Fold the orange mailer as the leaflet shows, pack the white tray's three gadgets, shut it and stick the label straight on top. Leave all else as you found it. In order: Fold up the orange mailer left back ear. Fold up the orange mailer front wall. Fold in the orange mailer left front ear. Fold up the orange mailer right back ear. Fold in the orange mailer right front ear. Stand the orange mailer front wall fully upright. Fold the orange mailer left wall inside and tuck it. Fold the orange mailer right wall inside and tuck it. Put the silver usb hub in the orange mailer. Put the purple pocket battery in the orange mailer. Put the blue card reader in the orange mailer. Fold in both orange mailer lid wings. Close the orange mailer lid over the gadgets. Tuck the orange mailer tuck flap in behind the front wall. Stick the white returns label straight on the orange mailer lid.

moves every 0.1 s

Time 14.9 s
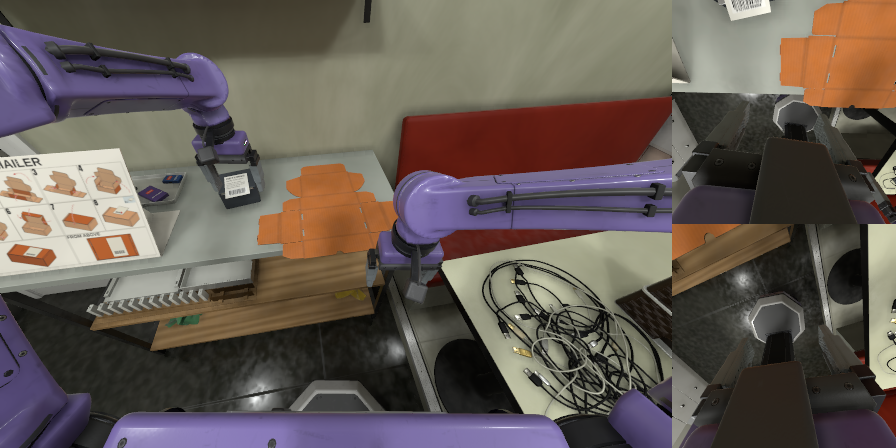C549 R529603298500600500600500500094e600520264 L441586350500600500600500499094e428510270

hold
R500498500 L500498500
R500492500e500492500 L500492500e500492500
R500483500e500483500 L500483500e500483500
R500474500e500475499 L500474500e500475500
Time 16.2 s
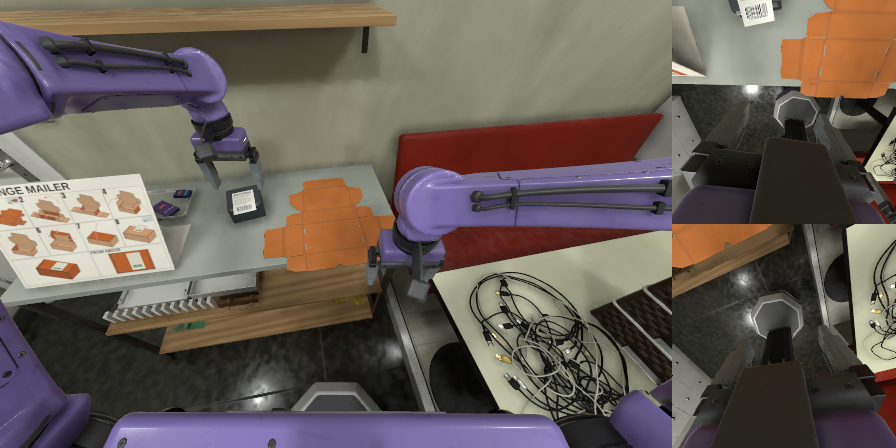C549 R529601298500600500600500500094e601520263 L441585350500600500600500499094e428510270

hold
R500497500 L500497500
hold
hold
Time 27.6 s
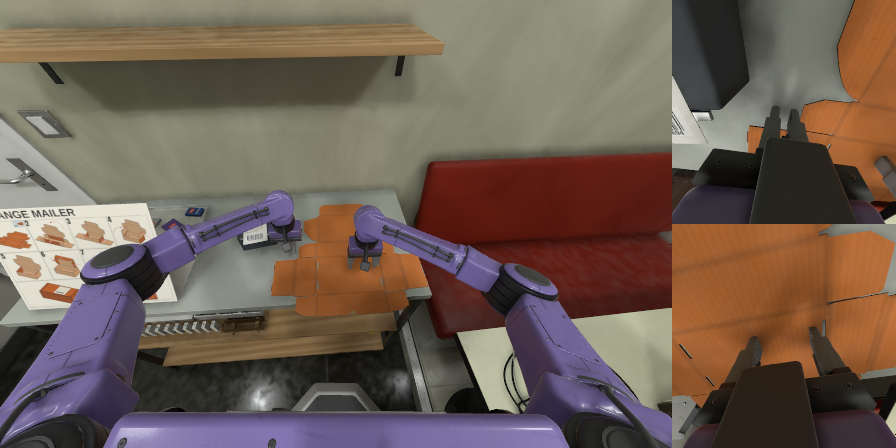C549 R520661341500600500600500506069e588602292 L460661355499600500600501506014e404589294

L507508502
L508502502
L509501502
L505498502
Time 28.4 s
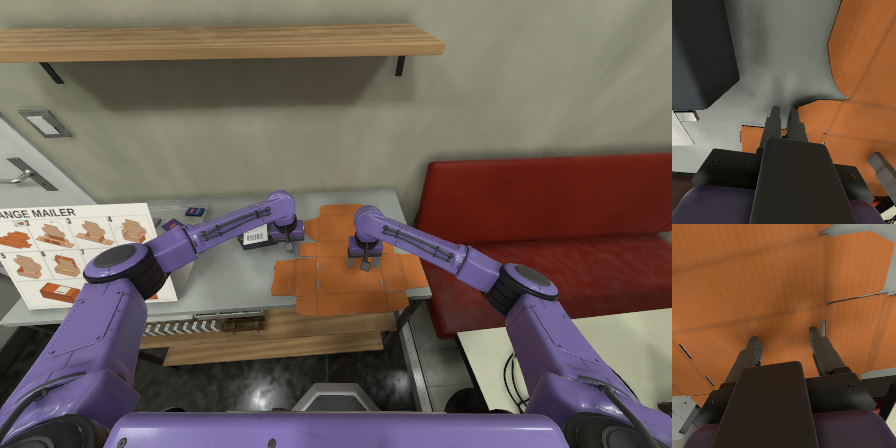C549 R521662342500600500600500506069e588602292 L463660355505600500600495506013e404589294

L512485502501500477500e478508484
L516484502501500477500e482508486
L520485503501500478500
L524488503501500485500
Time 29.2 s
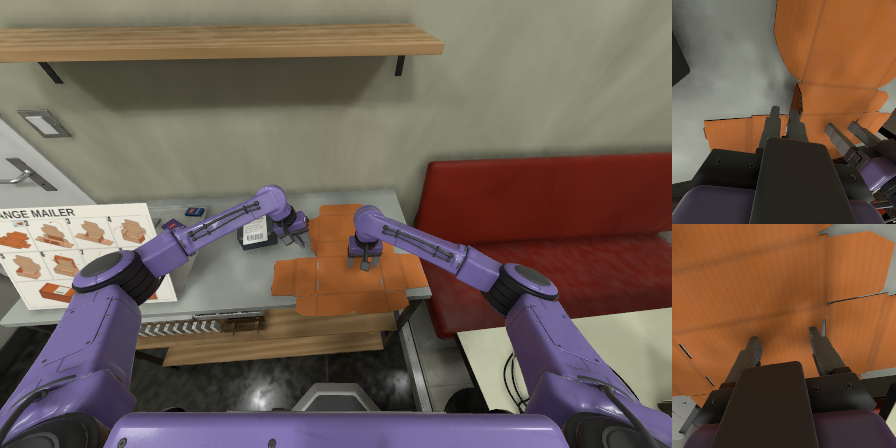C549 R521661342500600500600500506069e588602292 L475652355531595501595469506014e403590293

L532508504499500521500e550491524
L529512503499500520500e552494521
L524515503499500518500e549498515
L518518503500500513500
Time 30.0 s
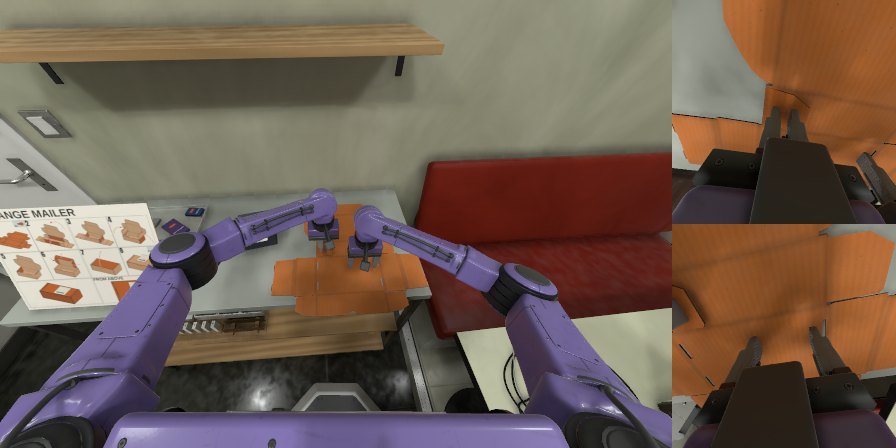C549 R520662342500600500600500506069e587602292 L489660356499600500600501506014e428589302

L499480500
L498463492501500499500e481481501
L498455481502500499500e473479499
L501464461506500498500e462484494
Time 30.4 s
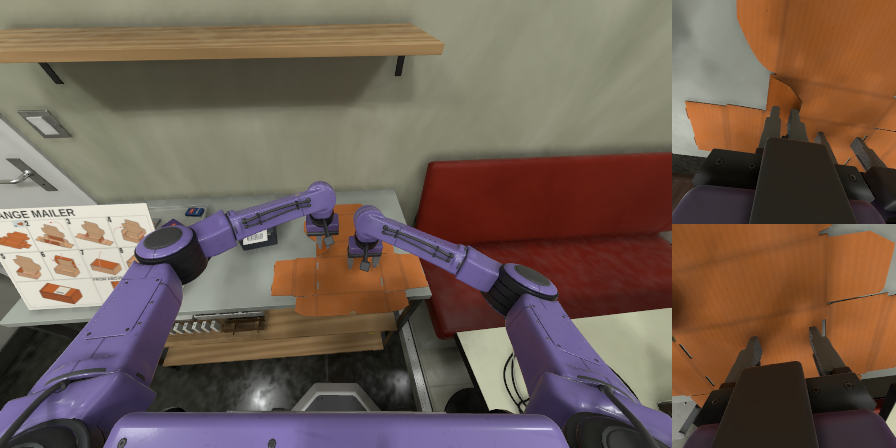C549 R520661341500600500600500506069e587602292 L489650353500600502600500506014e423584302

L505480444509500497500e459490490
L508493432512499496500e461494488
L508499428513499497500e469496489
L507505427514500501500e484496494
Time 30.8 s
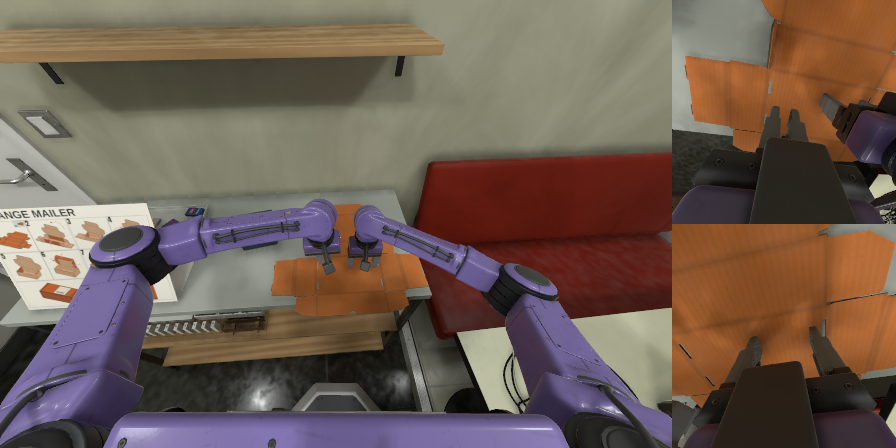C549 R521662342500600500600500506069e588602292 L491644333503599515600495506014e410581299

L506511428515501506500e503495502
L505514429516501510500e522495509
L504518431517500512500e540496514
L503527437517500513500e555500516
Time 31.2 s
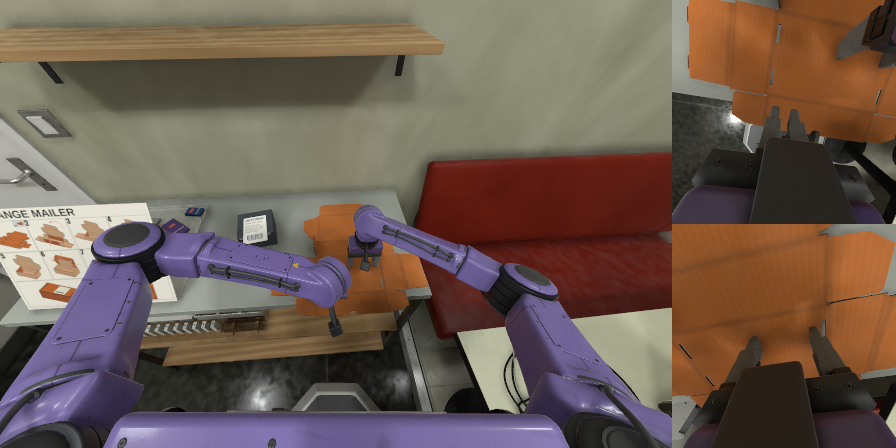C549 R521661342500600500600500506069e588602292 L492648308495594534600504506014e414580300

L503535447516501512500e563508513
L502530466511501509500
L501516484
hold
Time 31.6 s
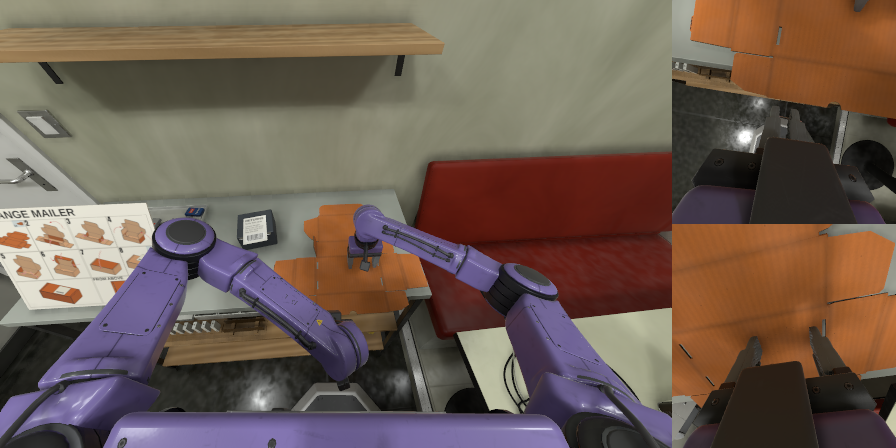C549 R520661342500600500600500506069e587602292 L493657294485586548599514506014e431582304

hold
hold
hold
L500511507500501500500
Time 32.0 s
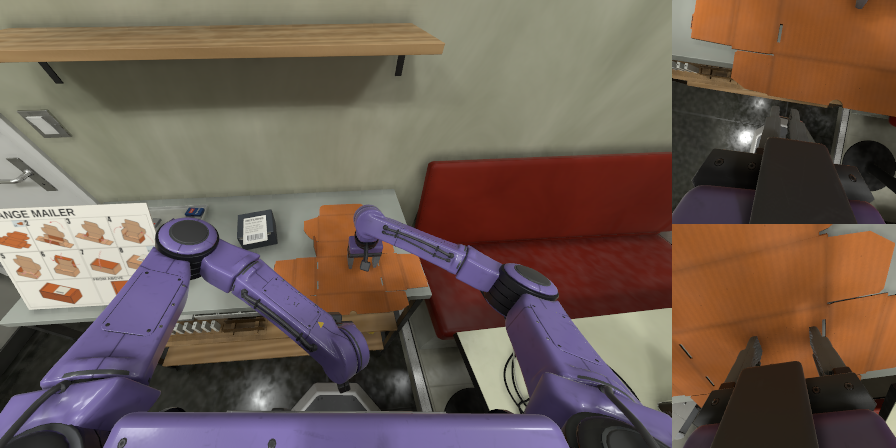C549 R520661342500600500600500506069e588602292 L493658293484587548599514506014e432582304

L500521512501501500500
L500527515e496519496
L499526515
L499521512
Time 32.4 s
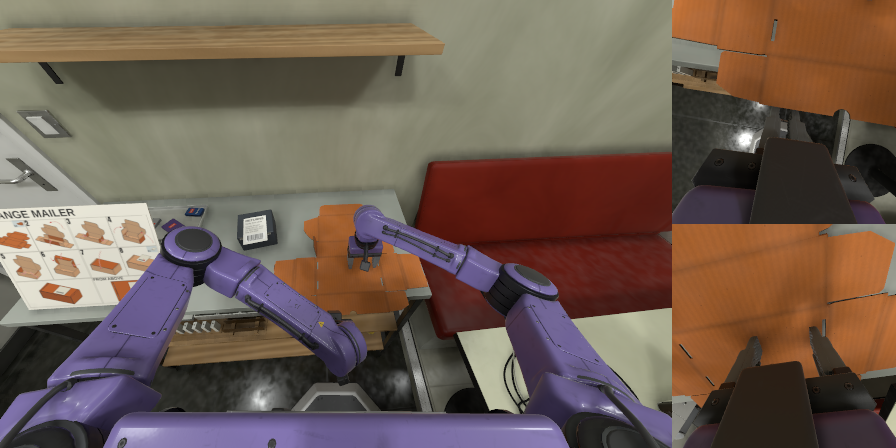C549 R520661342500600500600500506069e588602292 L493666298485586549599515506014e431587303

L499515510
L500506506
L500497503500500499500
L500488502500500498500
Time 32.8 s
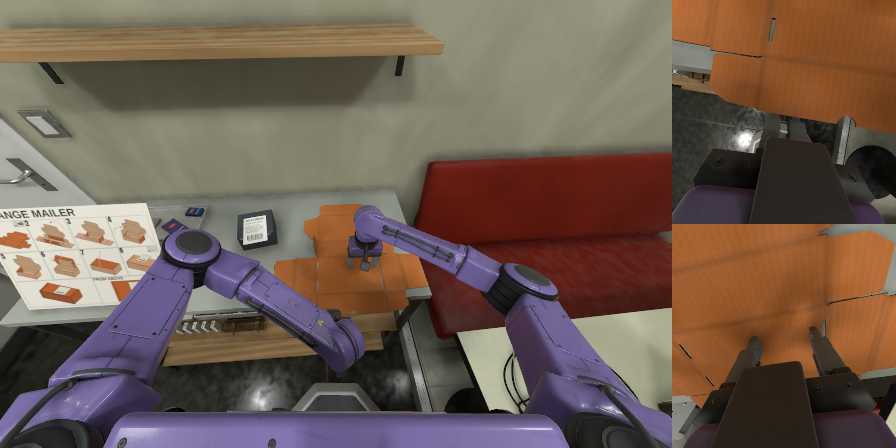C549 R520661342500600500600500506069e588602292 L493668299485586549599514506014e430588302

L500482502500500497500
L500478503499500496500e488487501
L500475506498500495500e484489499
L500474511497500494500
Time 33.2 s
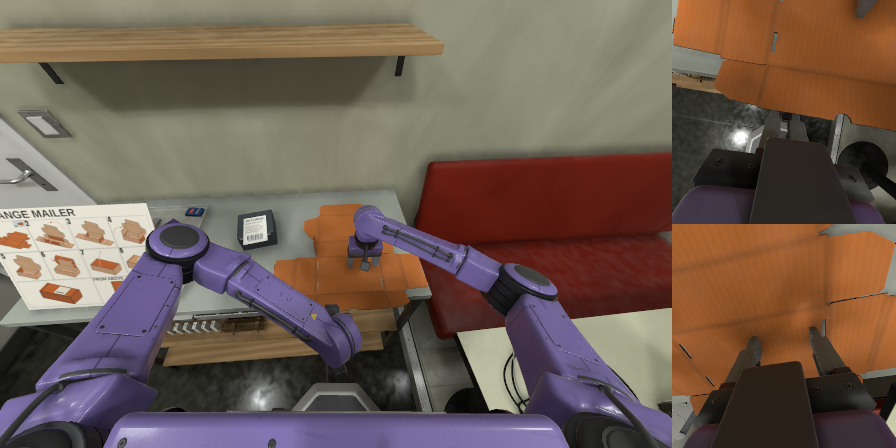C549 R520661342500600500600500505069e588602292 L493660300489587547599509506014e426584303

L500474516496500492500
L500477522494500490500
L500481527492500487500
L501486529491500485500
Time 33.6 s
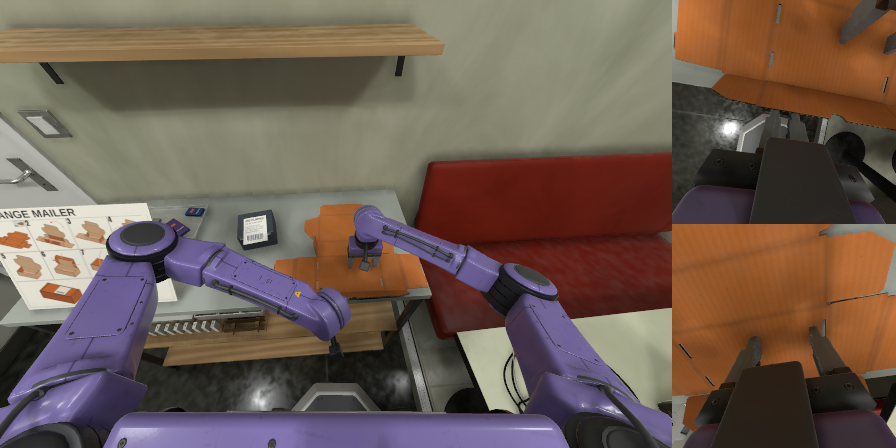C549 R520662342500600501600500505070e588602292 L493653306501592540600497505014e415580301

L503491528491500485500e463504485
L504496527488501487500e471508486
L504498527485502489500
L504500526484503491500
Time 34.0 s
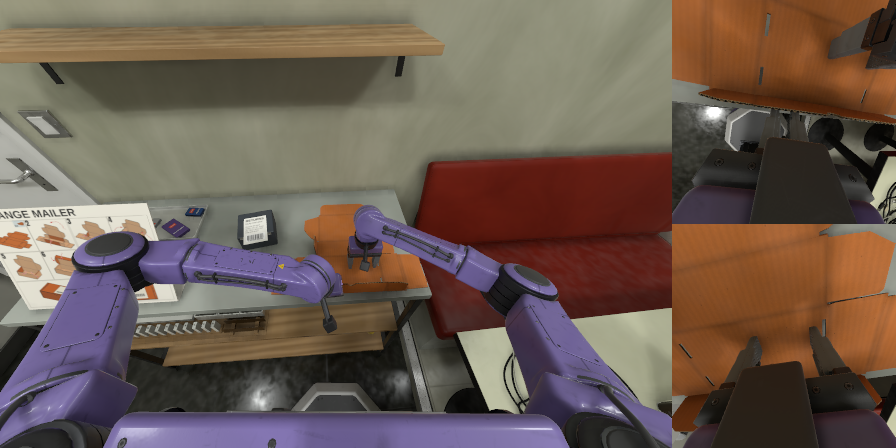C549 R521662342500600501600500505070e588602292 L494651314515596526598483505014e405582296

L504502525485503493500
L503506523487502496500
L501508520490502498500
L501508514494501499500
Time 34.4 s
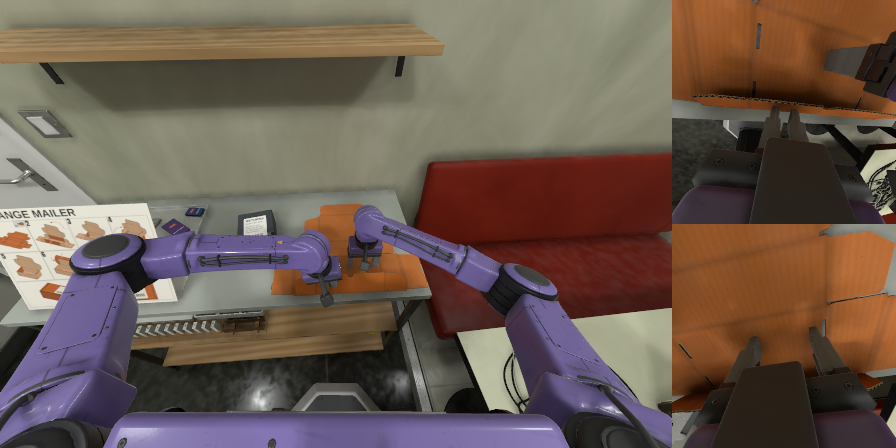C549 R521662342500600501600500505070e588602292 L495652320520597511598480506014e404583296

L500504508
L500495500
L497486491500500501500
L483478475498500505500e487485495
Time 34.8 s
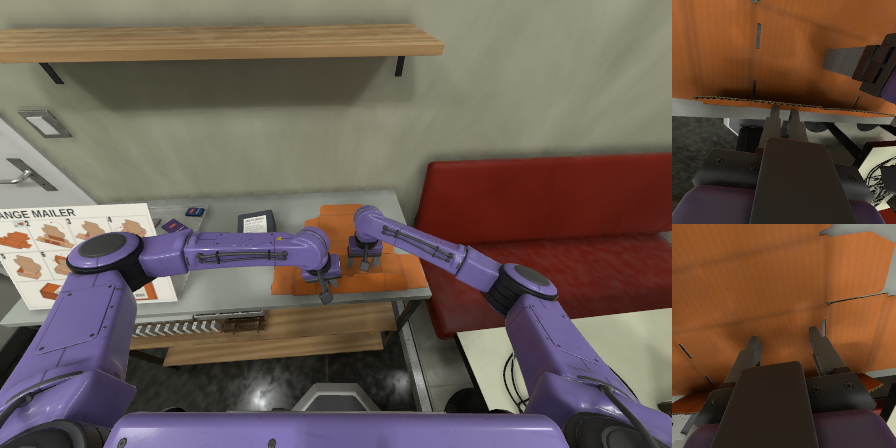C549 R520662342500600501600500505070e587602292 L495650319520598510598480506014e404582296

L467476460496500510500e480479491
L451485451494501516500e479477489
L446495450492501520500e483477491
L458502464493501517500e491485495
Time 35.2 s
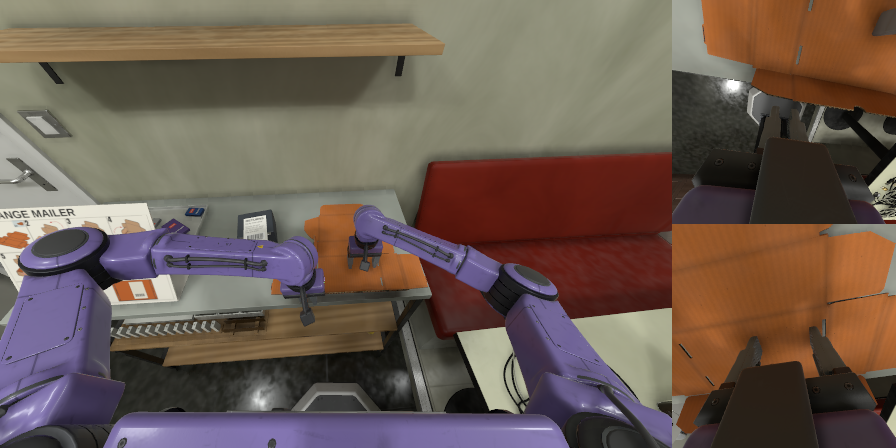C549 R521661342500600501600500505070e588602292 L480645303503600503600497506014e397574292

L477502482496500510500
L492502495
hold
hold
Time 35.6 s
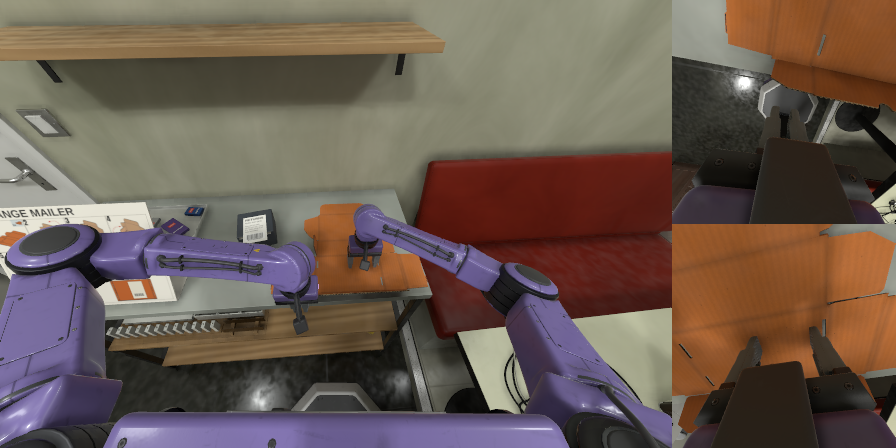C549 R520661342500600500600500505070e588601292 L476644300497600501600503506014e396572292

hold
L498516502
L497530503499501501500
L496537502e500522499
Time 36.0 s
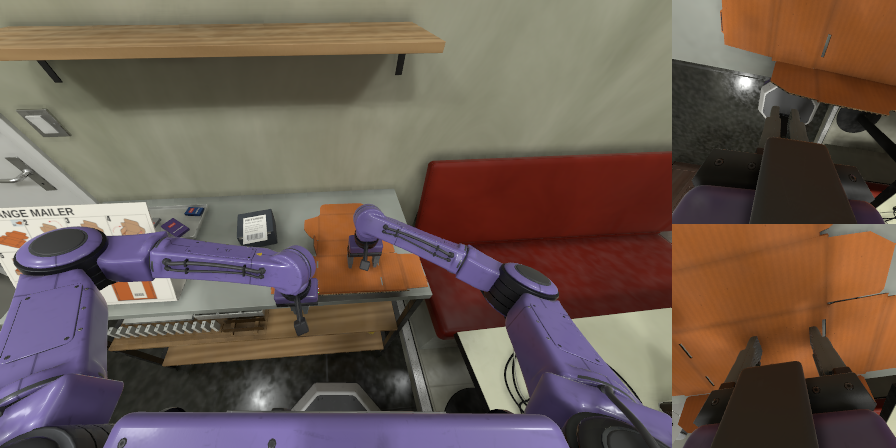C549 R520661342500600500600500505070e588601292 L475650300496600501600504505014e396574292

L495533503500501501500
L489522508503500501500
L483512514506500502500
L479505521509500501500
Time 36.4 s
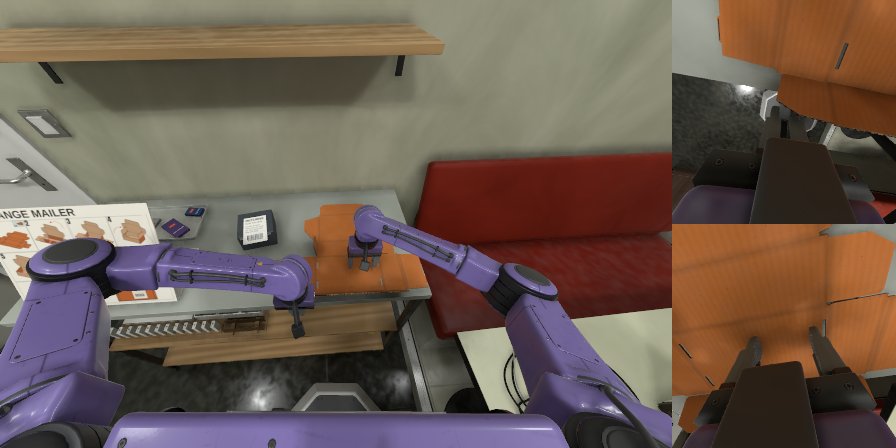C549 R520661342500600501600500505070e588602291 L471658303495600504600505505014e395579291

L481502527510501499500
L487502531509501495500e483504485
L494502533508503492500e485508485
L501503535504512491500
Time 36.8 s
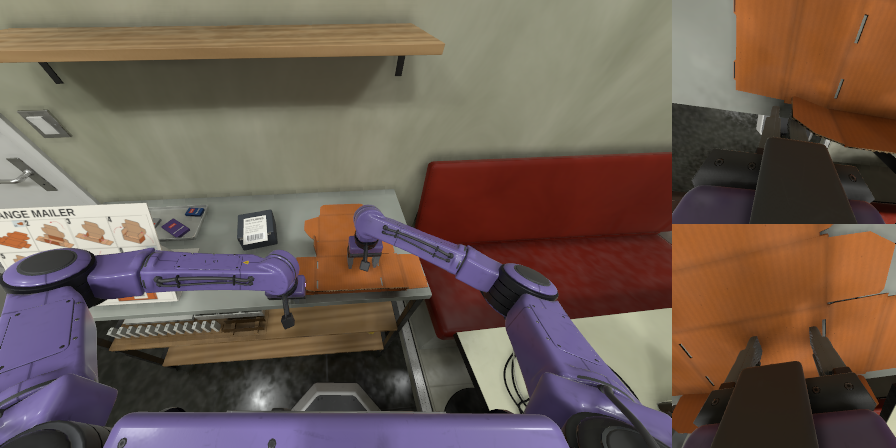C549 R520661342500600501600500505070e588602292 L467659313501599515600499503014e389580286

L506502536501524492500
L513502534498534494500
L518501530497539495500e510505508
L523501525496541496500e517507513
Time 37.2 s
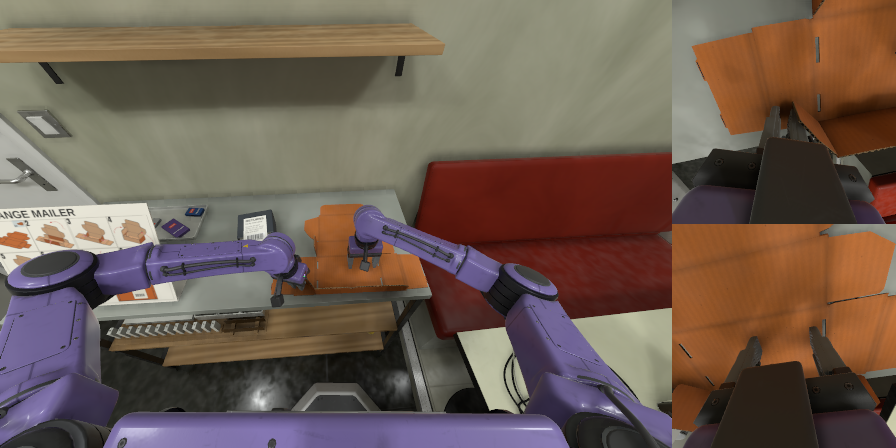C549 R521662342500600501600500505070e588602291 L471659323513599510593491465014e390581286

L526501520495541496500e522508516
L528501514495541496500e525509517
L530501509495542496500e526510516
L532502503496541496500e529511516
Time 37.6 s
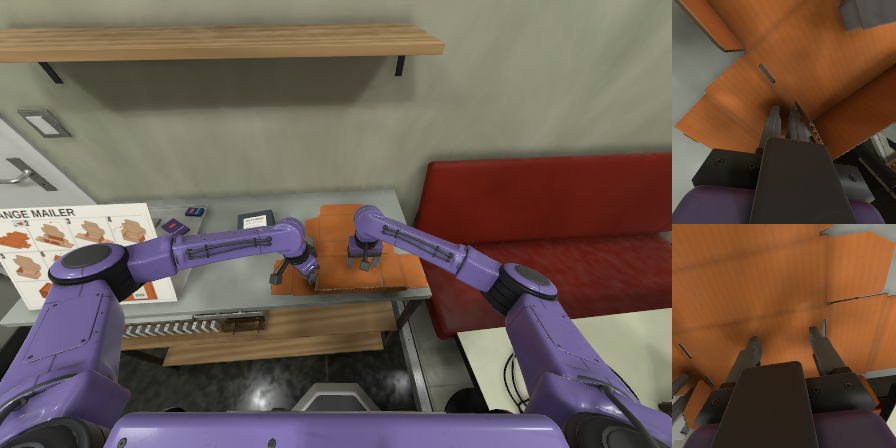C549 R521661342500600500600500505070e588602291 L481659327518598495565484426014e398584291

L534502498497541496500e530511515
L535502491498538496500e529510513
L534502485500536497500e528510511
L530501483501532498500
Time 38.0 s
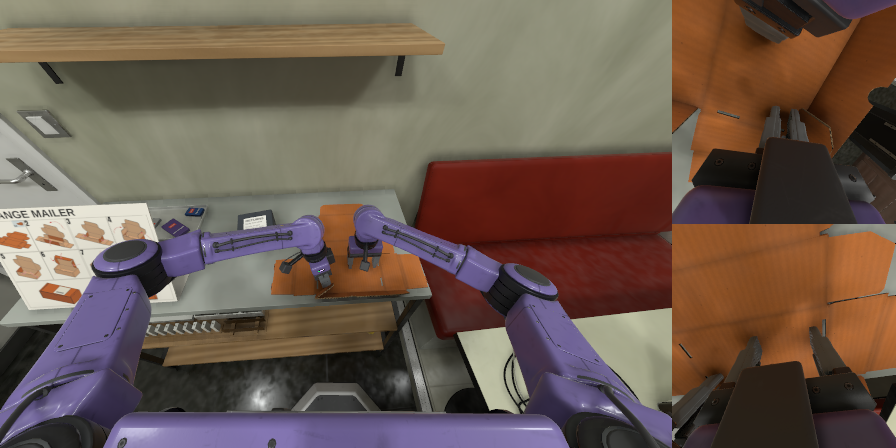C549 R520661342500600500600500505070e588602291 L491660325518597486531481407014e408588296

L525501484501527499500
L516500489501518499500
L508498496
L499486509
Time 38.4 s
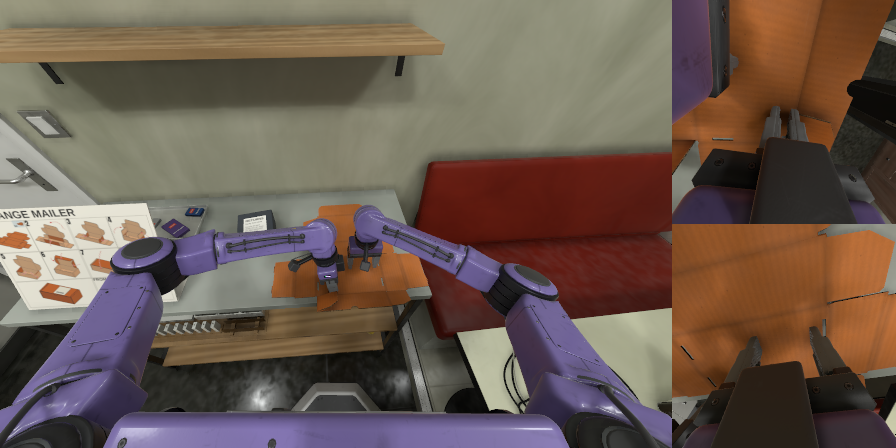C549 R520662341500600500600500506070e588602291 L497660321515598483506482402013e413589298

L493474520e497488502
L486462530e494481502
L482460532e495482502
L486470525
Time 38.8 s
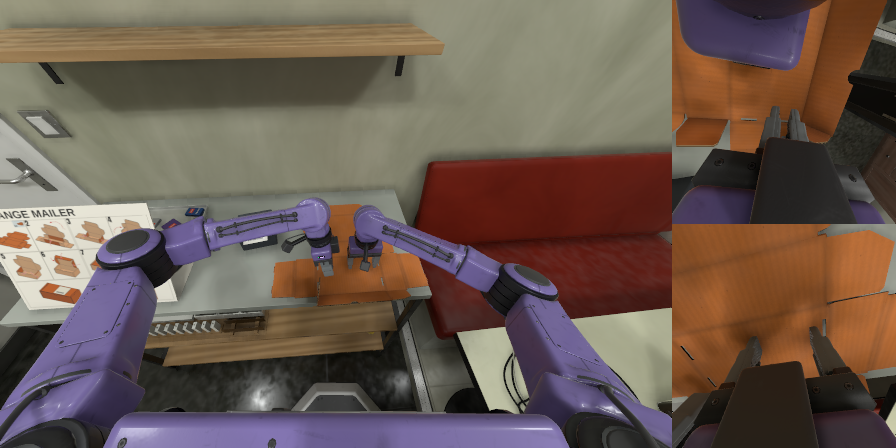C549 R520662341500600500600500506070e587602292 L493647330515597483506482402014e412583299

L492485514
hold
hold
hold
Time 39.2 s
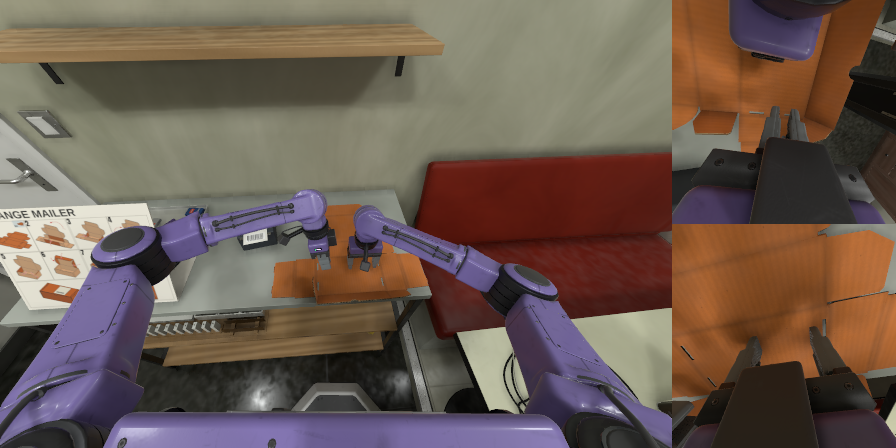C549 R520662341500600500600500506070e588602292 L491645332515597483506482402014e411582299

hold
hold
R510496504500500500460 L501512508509501509540
R521485509500500500460e513493498 L502524514517503516540
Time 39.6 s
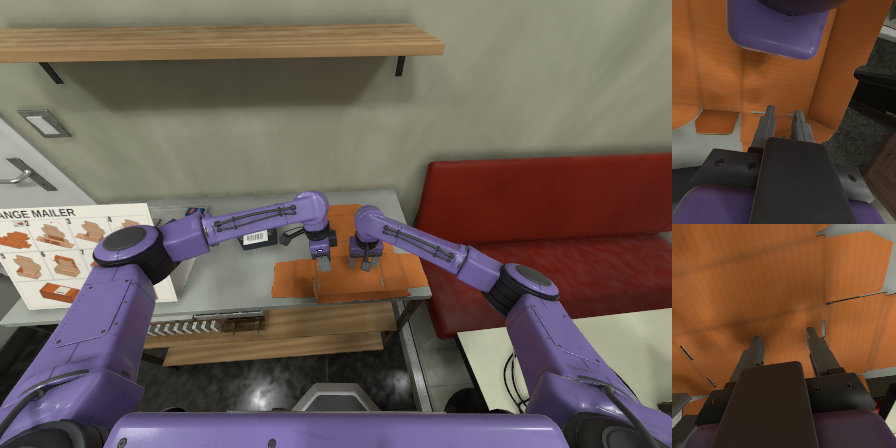C549 R522661342500600500600500506046e588601291 L492647332510599488506487401041e413581299

R538478518500500500460e521489495 L503532513517503515540
R550476525500501500483e522487494 L503532507510502509516
R559484528500501500500e522489492 L501529502
R561491530e520491492 L499526500
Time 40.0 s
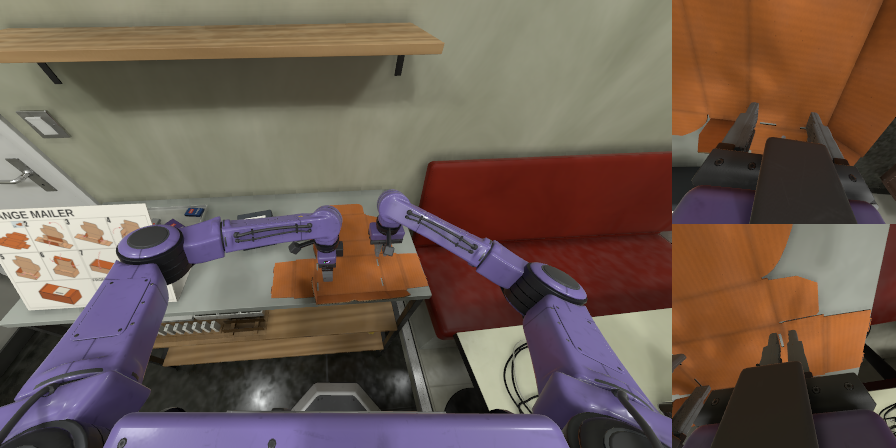C549 R536654348500600500600500506014e595598289 L492656335499600499504499400070e418583301

R562497531e516494493 L499522501
R560500530e512496494 L500518500
R543501521 L500511500
R523501510 L500508499
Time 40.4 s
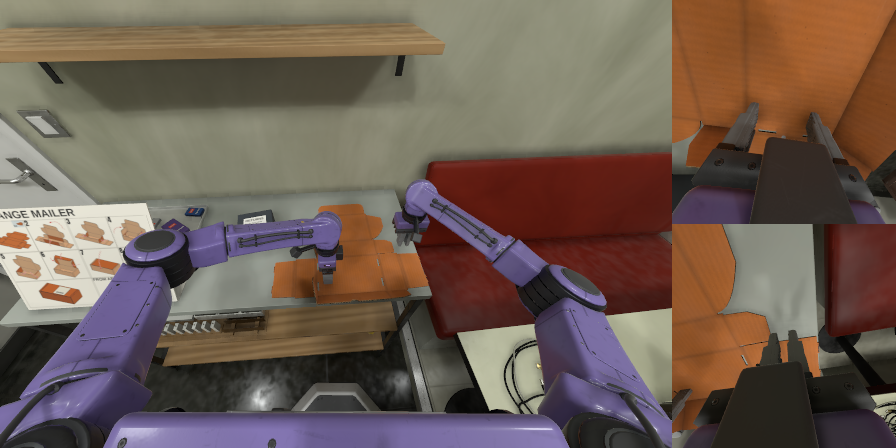C549 R557654359500600500600500505014e600596287 L492662335499600500505500400070e419586301

hold
hold
hold
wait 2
R500501502
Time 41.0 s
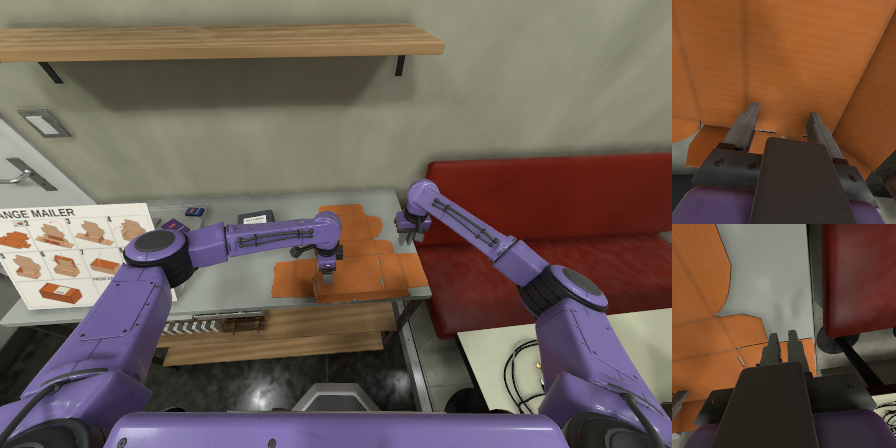C549 R558654359500600500600500505014e600596287 L492661335500600500505500400070e419586301

R500501503
hold
hold
hold
R498512503500499500500
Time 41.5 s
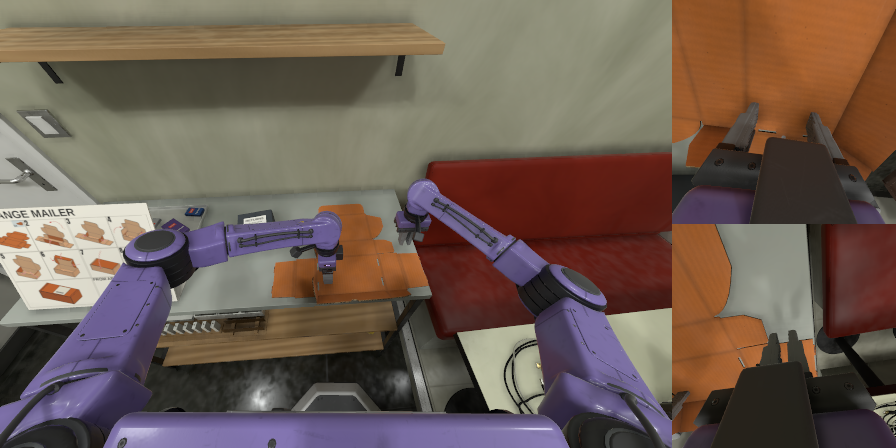C549 R558654359500600500600500505014e600596287 L492661335500600500505500400070e419586301

R495522505499498500500
R495527504499498500500
R495523503
R495515501
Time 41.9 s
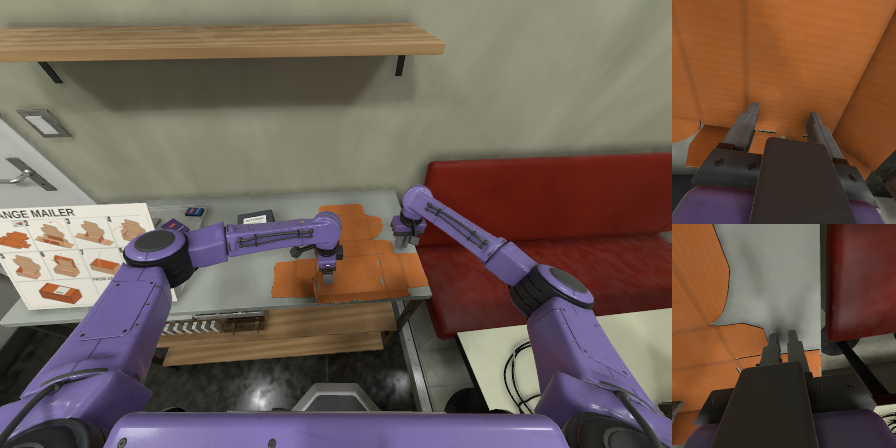C549 R556661360500600499600500507014e597598288 L492661335500600500505500400070e419586301

R494508501e495506500
R492503501
R491502500
R491499500
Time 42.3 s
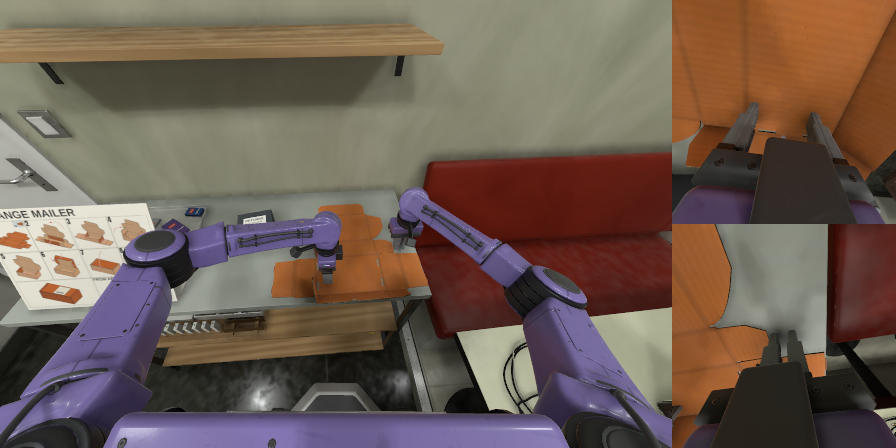C549 R554662361500600500600500507013e595599289 L492662336499600500505500400070e419586301

R494495500500499502500
R495491501499499508500
R494487501499500514500
R491485500498500520500
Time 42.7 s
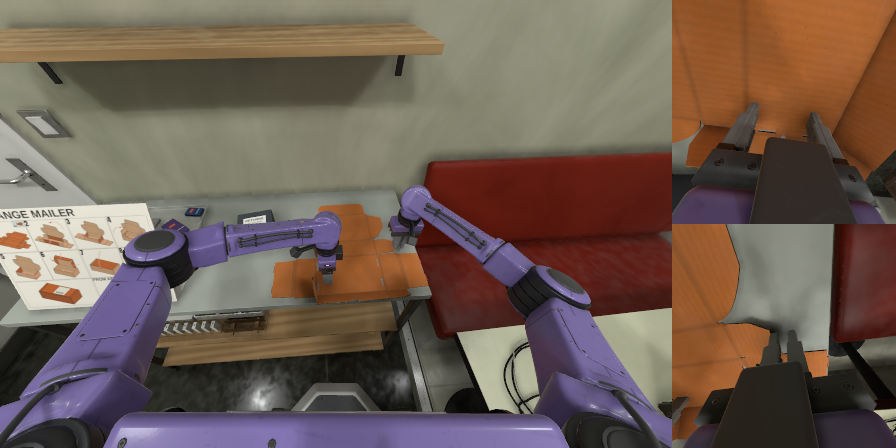C549 R553660360494600499600506508013e597598288 L492661335499600500505500400070e419586301

R488484500498500523500e511504490
R483484500498500524500e508506491
R480485500498500522500e504507493
R475488499499500515500
